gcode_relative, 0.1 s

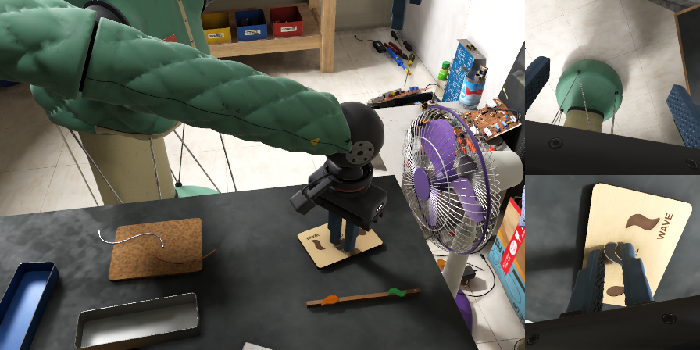R 737 -374 22, 0 1 -100, -97 24 0, 17. L 710 -25 268, 0 0 -100, 0 -100 0, 110. Camera 899 -889 616, -39 66 -65, 88 47 -5

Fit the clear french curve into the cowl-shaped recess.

T1 G91 G1 X0.2 Y-0.2 Z1.5
